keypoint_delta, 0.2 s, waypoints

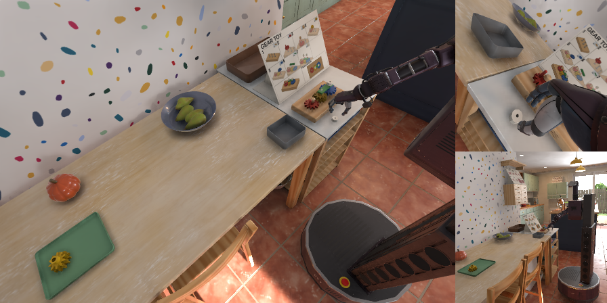R 409 756 729, 0 100 0, -84 0 55, 36, tips 13 15 105, 20 64 105, 5 63 106, -9 35 52, -18 33 47. Base. Camera 809, -9 81 59, 99 11 0

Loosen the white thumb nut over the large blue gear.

R499472508498501489503501509t500499500i499500500m500500500r500499503l501499502 B500500500
